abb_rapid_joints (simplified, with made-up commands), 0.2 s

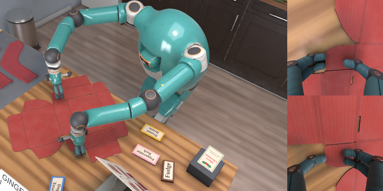R joints 95 55 -69 78 88 -77 -32, 605 -174 3, 5 14 -99, 23 96 14, 38, tips 0 -29 129, 12 26 131, -12 26 131. L joints 101 35 -65 36 -92 82 -83, 688 159 5, 1 -16 -99, -25 -96 16, 38, tips 0 27 129, 12 -28 132, -12 -29 131. Torso joints 392. Base. Camera 1001 817 1128, -50 -48 -72, -77 63 12
T_ROB_R: MoveAbsJ [94.6,54.5,-68.5,78.4,87.7,-77.1,-32.4], v10, fine, tool0;
T_ROB_R: g_MoveTo 37.6;
T_ROB_R: Set_thumb [0.0,-28.8,129.4];
T_ROB_R: Set_index [11.5,25.9,130.6];
T_ROB_R: Set_middle [-11.5,25.9,130.6];
T_ROB_L: MoveAbsJ [101.3,34.7,-64.5,35.9,-91.6,81.8,-83.1], v10, fine, tool0;
T_ROB_L: g_MoveTo 38.4;
T_ROB_L: Set_thumb [0.0,26.9,129.2];
T_ROB_L: Set_index [11.5,-28.1,131.8];
T_ROB_L: Set_middle [-11.5,-29.2,131.0];
Set_torso [391.5];
Set_base [0.0,0.0,0.0];

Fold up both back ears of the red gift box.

T_ROB_R: MoveAbsJ [94.8,53.2,-68.5,77.2,87.7,-76.9,-32.4], v40, fine, tool0;
T_ROB_R: Set_thumb [0.0,-28.8,132.4];
T_ROB_R: Set_index [11.5,26.5,130.7];
T_ROB_R: Set_middle [-11.5,26.5,130.7];
T_ROB_L: MoveAbsJ [100.9,34.4,-64.4,36.9,-91.3,81.4,-82.1], v50, fine, tool0;
T_ROB_L: g_MoveTo 37.9;
T_ROB_L: Set_thumb [0.0,26.8,129.2];
T_ROB_L: Set_index [11.5,-26.1,130.8];
T_ROB_L: Set_middle [-11.5,-29.2,135.0];
Set_base [-0.1,0.0,0.0];
